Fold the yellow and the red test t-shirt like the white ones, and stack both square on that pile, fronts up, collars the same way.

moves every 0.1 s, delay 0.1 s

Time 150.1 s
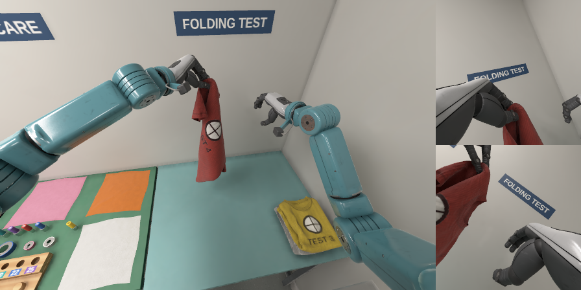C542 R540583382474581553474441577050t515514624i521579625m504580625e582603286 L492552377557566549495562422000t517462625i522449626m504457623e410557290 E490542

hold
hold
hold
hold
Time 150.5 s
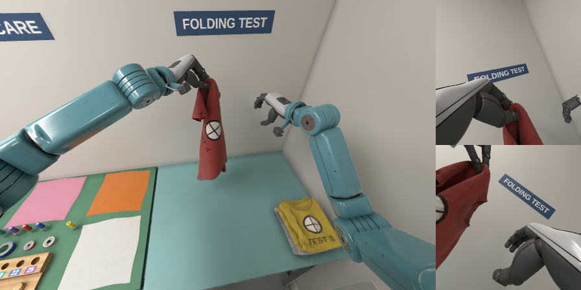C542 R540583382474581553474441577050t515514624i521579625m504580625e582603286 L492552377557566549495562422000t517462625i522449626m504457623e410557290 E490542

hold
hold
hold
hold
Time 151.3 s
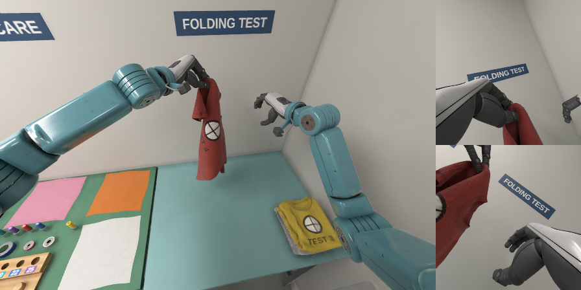C542 R540583382474581553474441577050t515514624i521579625m504580625e582603286 L492552377557566549495562422000t517462625i522449626m504457623e410557290 E490542

hold
hold
hold
hold
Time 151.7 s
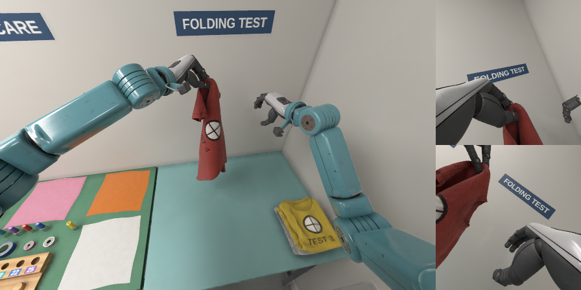C542 R540583382474581553474441577050t515514624i521579625m504580625e582603286 L492552377557566549495562422000t517462625i522449626m504457623e410557290 E490542

hold
hold
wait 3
R500503500499500500500 L499500499501501501500
R500507500498500501500 L498500498502503502500
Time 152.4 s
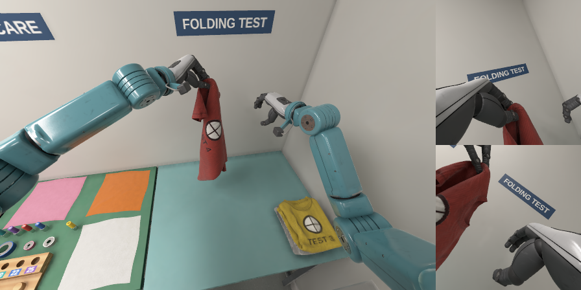C542 R540583382474581553474441577050t515514624i521579625m504580625e582603286 L492552377557566549495562422000t517462625i522449626m504457623e410557290 E490542

R499512500497499502500 L496500496503505504500
R499514500497499502500 L495500495504507505500
R499517500497499502500 L495500494505509505500
R498519499496499503500 L495500494506510506500
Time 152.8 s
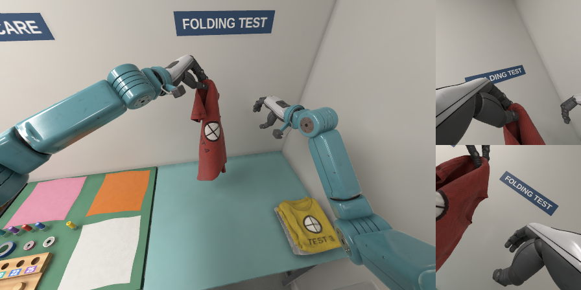C542 R540588382472582550475443578050t515514624i521579625m504580625e582603285 L491552375557567548487565425000t517462625i522449626m504457623e407555288 E490542

R498520499496498503500 L495500494506510506500
R498519499496498503500 L494499494505510506500
R498520499496498504500 L495499494505510505500e490466495
R498520499496499504500 L496500494506510505500m501509494
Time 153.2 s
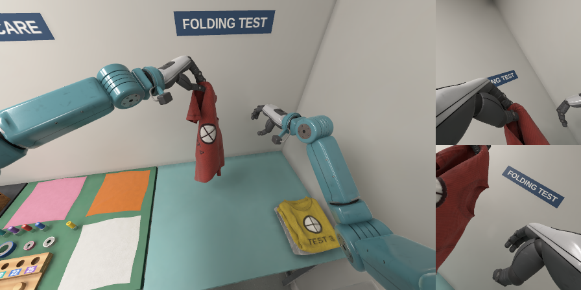C542 R539596382468583545475447581050t515514624i521579625m504580625e583605282 L489553373558568545471569434000t517462625i522449626m504457623e402548286 E490542

R498520499496499504500 L495500494506510506500
R497518499496498504500 L494498494505510506500e509436493
R498520499496498504500 L492498494505510505500e513447494
R498520499496498504500 L494501493505511505500e513465496
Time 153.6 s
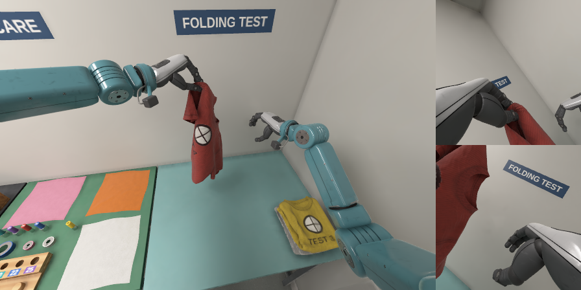C542 R538604381462584539477450583050t515514624i521579625m504580625e582606280 L487551370559568543457572445000t517462625i522449626m505457623e401526284 E490542

R497520499496498504500 L494502493505511506500
R496519499495499504500 L495501493505511506500
R496520499495499504500 L496500493504510505500
R496520498496498504500 L496501493504510505500e502499501
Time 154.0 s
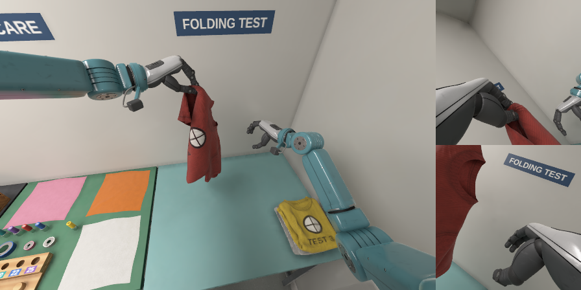C542 R536612381456584533477454586050t515514624i521579625m504580625e582607279 L484552367560570539444572458000t517462625i522449626m505457623e406516282 E490542

R496520498496498505500 L496501493505511505500e500502501
R496520498496498505500 L495501494505511505500e499505502
R495519498496498505500 L495500494505511505500e500504502
R495520498496498506500 L496500494505511505500e500506502
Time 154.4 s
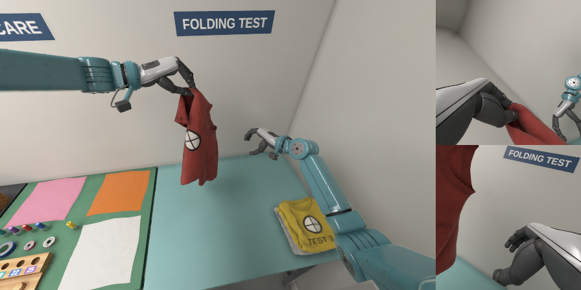C542 R534621380450582527478458588050t515514624i521579625m504580625e581608278 L483553365561572534434570472000t517462625i522449626m505457623e406516283 E490542

R495519498496498506500 L496500493505511504500e501506504
R495519498496498506500 L496501493504511504500e501507504
R495519498496498506500 L496500494504511504500
R494520498496498506500 L496501494504511504500
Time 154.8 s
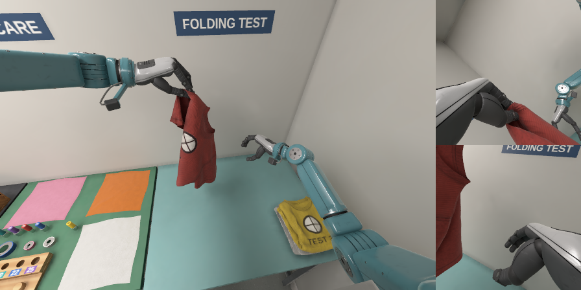C542 R532628378442579521479461590050t515514624i521579625m504580625e580609278 L481553362561573530426566488000t518462625i522449626m505457623e406518284 E490542

R495518498496498505500 L497500494504511504500
R495516498496498505500 L498500495504510504500e504506504
R496513498497499504500 L498500496503507503500
R497509498498500503500 L498500497502505502500
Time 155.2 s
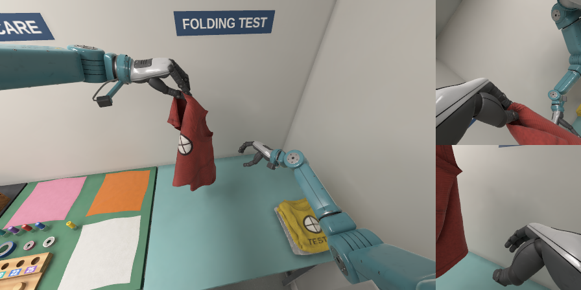C542 R529636377435575514479465591050t515514624i521579625m504580625e578609279 L479553359561575525422562504000t518462625i522449626m505458623e408520286 E490542

R499505499 L499500498
hold
R500500500 L500500500
hold
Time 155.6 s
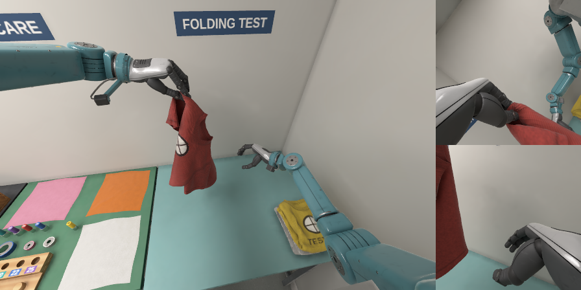C542 R529638377433573513480466592050t515514624i521579625m504580625e577609279 L479553358561576523421561508000t518462625i522449626m505458623e409521286 E490542

hold
hold
hold
hold
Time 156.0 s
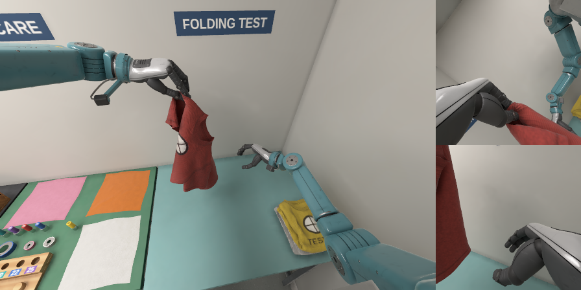C542 R528638377433574513480466592050t515514624i521579625m504580625e577609279 L479553358561576523421561508000t518462625i522449626m505458623e409521286 E490542

hold
hold
hold
hold
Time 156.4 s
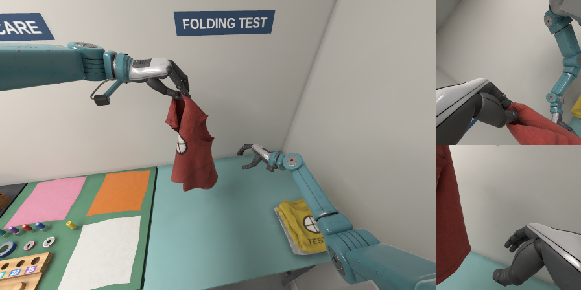C542 R528638377433574513480466592050t515514624i521579625m504580625e577609279 L479553358561576523421561508000t518462625i522449626m505458623e409521286 E490542

hold
hold
hold
hold
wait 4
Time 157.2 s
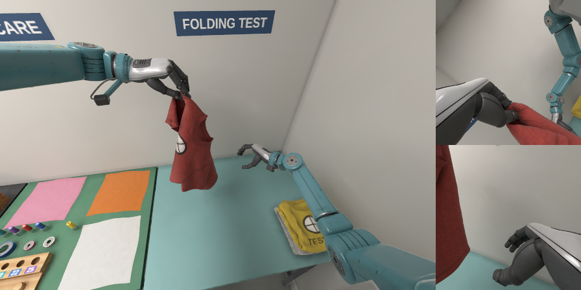C542 R528638377434574513480466592050t515514624i521579625m504580625e577609279 L479553358561576523421561508000t518462625i522449626m505458623e409521286 E490542

hold
hold
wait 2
R500500500500499500500
L500500499502502501500
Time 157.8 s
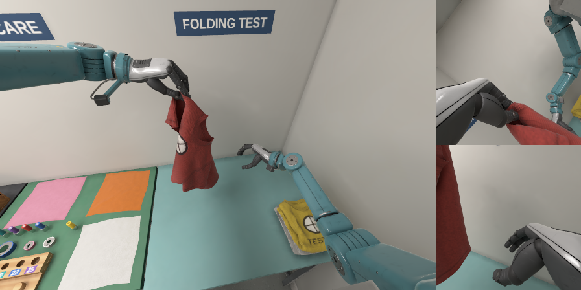C542 R528638377433574513480466592050t515514624i521579625m504580625e577609279 L479553358561576523421561508000t518462625i522449626m505458623e409521286 E490542

R499500500500499500500 L500500497503504501500
R498501501500498500500 L501500495504506502500
R498501501501497500500 L501500493505507504500
R498500501501497499500 L501500492506509505500
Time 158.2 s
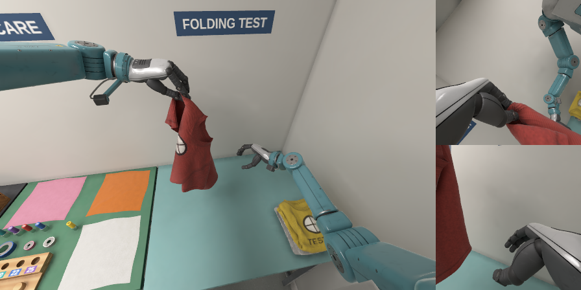C542 R528639377433574511477466591050t515514624i521579625m504580625e576609280 L479553357560576523420558516000t518462625i522449626m505458623e409521287 E490542

R498501500501497499500 L500500492506510505500
R498501501501496499500 L500501492506510505500
R497501501501496500500 L501501492507510505500
R497501501501496500500 L501500491507510504500
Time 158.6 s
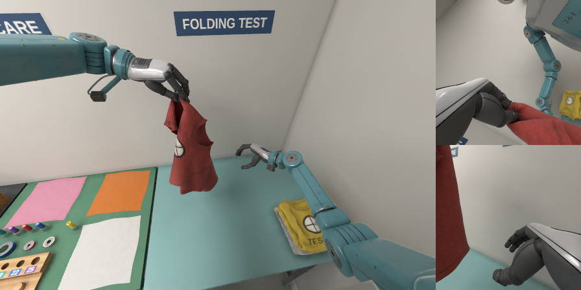C542 R527639377433574509472464589050t515514624i521579625m504580625e576608281 L479554353558579522420550532000t518462625i522449626m505458623e411520287 E490542

R497501500501497500500 L501500491507510504500
R498501501501497499500 L501500491507510505500
R498501501501496499500 L501500491507510505500
R498501501500496499500 L501500492506510505500
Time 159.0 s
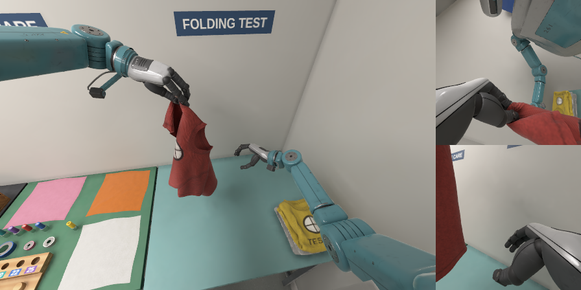C542 R526639377433574507469463588050t515514624i521579625m504580625e575607283 L479554350556580522422542546000t518462625i522449626m505458623e413519288 E490542

R497501501500496500500 L501500492506510505500
R497501501501497500500 L501500491507510505500
R497500501501497499500 L500500491507510505500
R498501500501496499500 L500501491507510505500
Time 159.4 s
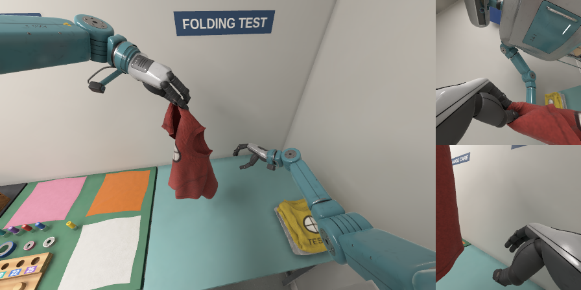C542 R525640378434575504463463585050t515514624i521579625m504580625e574605286 L480554346553582522428530562000t518462625i522449626m505458622e415517288 E490542

R498501501501496499500 L501501491507511505500
R497501501501497500500 L501500491507511505500
R497501501501497500500 L501500491506510505500
R497501501501496499500 L501500491506510505500
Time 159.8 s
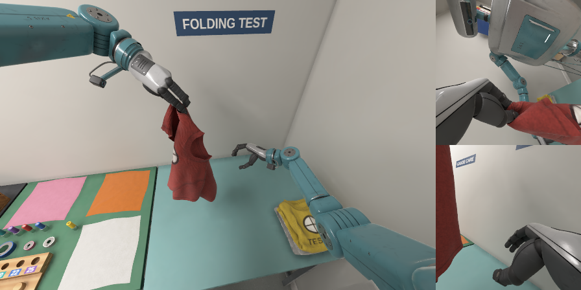C542 R524640378434575502459462583050t515514624i521579625m504580625e573603288 L480554342551583523436519575000t518462625i522449626m505459622e417515287 E490542

R497500501500496499500 L501500491507510505500
R497501500500496499500 L500501491507510505500
R498501500501497500500 L500501491506510505500
R498501500501497500500 L501500492506509504500
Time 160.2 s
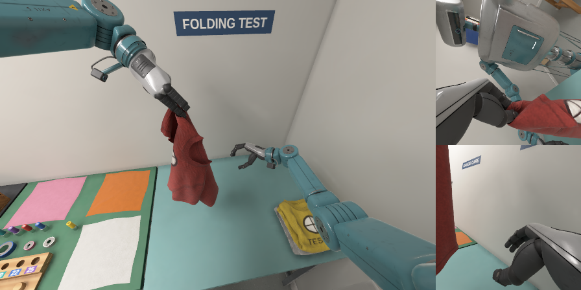C542 R523641378435576499453462580050t515514624i521579625m504580625e572601291 L480555339548584523447507585000t519462625i522449626m505459622e419512286 E490542

R498501501501497500500 L501500493506508504500
L501500494505506503500
R499500501500498499500 L500500496503505502500
R499500500 L500500498
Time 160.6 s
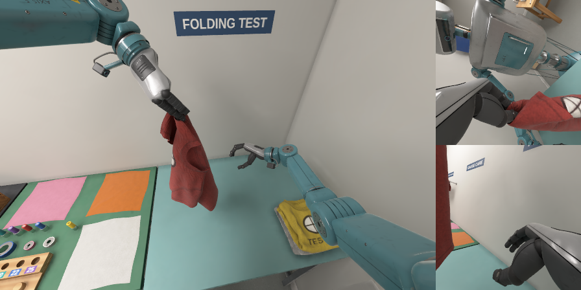C542 R522641378435576497451461578050t515514624i521579625m504580625e571600294 L480555336547585525456498590000t519462625i522449626m505459622e419509285 E490542

hold
hold
hold
hold
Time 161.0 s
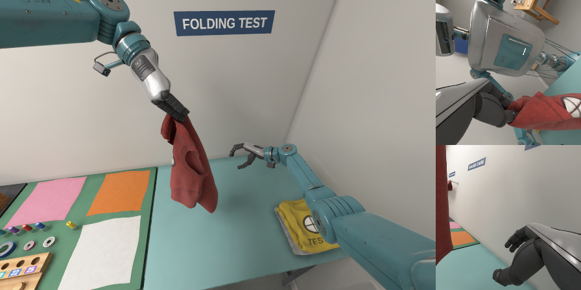C542 R522641378436576496450461577050t515514624i521579625m504580625e571599294 L480555336547585525457497590000t519462625i522449626m505459622e419509285 E490542

hold
hold
hold
hold
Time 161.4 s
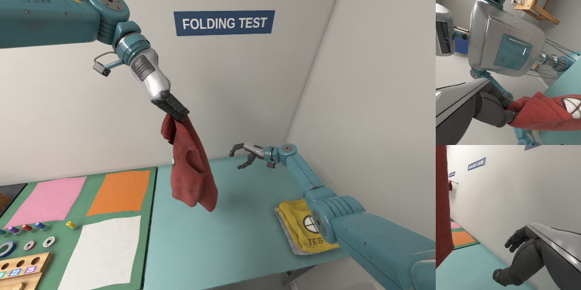C542 R522641378436576496450461577050t515514624i521579625m504580625e571599294 L480555336547585525457497590000t519462625i522449626m505459622e419509285 E490542

hold
hold
hold
hold
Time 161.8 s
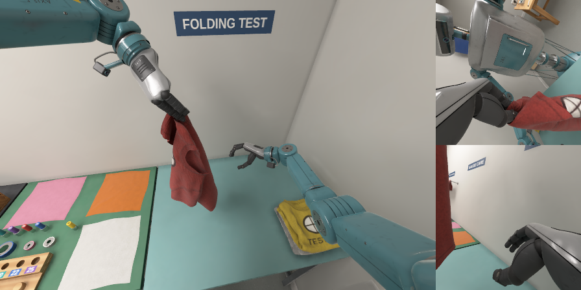C542 R522641378436576496450461577050t515514624i521579625m504580625e571599294 L480555336547585525457497590000t519462625i522449626m505459622e419509285 E490542

hold
hold
hold
hold
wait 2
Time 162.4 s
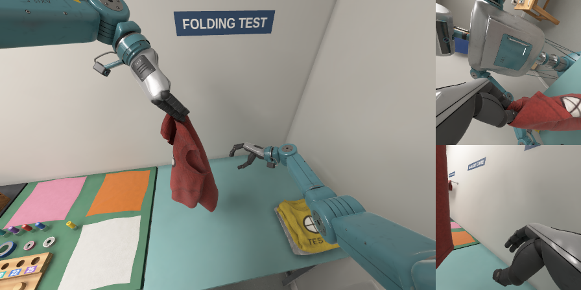C542 R522641378436576496450461577050t515514624i521579625m504580625e571599294 L480555336547585525457497590000t519462625i522449626m505459622e420509285 E490542

hold
hold
hold
hold
